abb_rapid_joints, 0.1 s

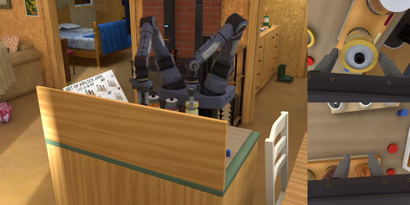R joints -26 41 -13 88 -12 57 22, 506 -95 161, 0 0 -100, 0 -100 0, 36. L joints 4 25 23 119 -38 51 -21, 374 143 144, -1 0 -100, -92 -39 1, 84. Torso joints 590. Base. Camera 1903 857 783, -79 -50 -35, -52 85 -3
T_ROB_R: MoveAbsJ [-25.9,41.4,-13.5,88.0,-12.3,57.4,22.3], vmax, fine, tool0;
T_ROB_R: g_MoveTo 35.6;
T_ROB_L: MoveAbsJ [4.2,25.2,23.2,119.2,-38.0,51.0,-21.4], vmax, fine, tool0;
T_ROB_L: g_MoveTo 84.4;
Set_torso [589.9];
Set_base [0.0,0.0,0.0];

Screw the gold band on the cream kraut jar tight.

T_ROB_L: MoveAbsJ [-0.3,24.4,17.6,119.2,-35.3,49.5,2.5], vmax, fine, tool0;
